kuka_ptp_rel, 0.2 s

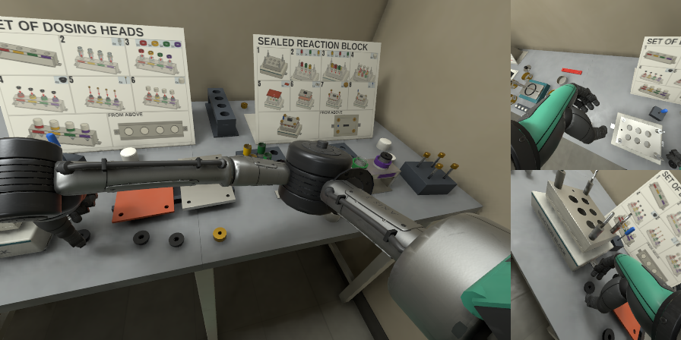R joints 85 10 -78 102 39 -89 67, 489 120 33, 0 0 -100, 95 30 0, 38, tips 15 20 124, 23 73 125, 7 74 125, -10 40 66, -22 39 60. L joints 130 50 -79 59 84 -98 45, 615 381 337, -5 -36 -93, -84 -48 23, 44, tips 15 -17 124, 21 -76 125, 4 -76 125, -12 -76 122, -28 -78 110. Torso joints 163. Base. Head -26 30. Camera 182 -39 390, 64 -38 -67, -43 -90 10

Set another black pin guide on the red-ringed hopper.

R: PTP_REL {A1 -0.13, A2 0.13, A3 -0.11, A4 0.11, A5 -0.13, A6 0.10, A7 0.06}
R: GRIP(38.5)
L: GRIP(43.6)
